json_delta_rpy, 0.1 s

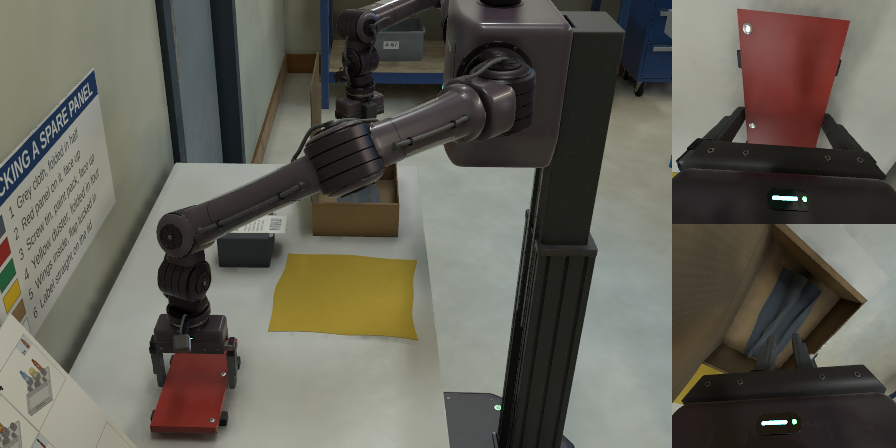R 302 -330 952, 0 0 -100, -77 -64 0, 22. L 563 380 830, 0 0 -100, 100 0 0, 110. Base. Camera 279 1388 1714, 4 -87 -50, -100 -4 0

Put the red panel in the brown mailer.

{"left": {"rotation": {"roll": 0.2, "pitch": -0.1, "yaw": 0.0}, "grip": 0.64}}
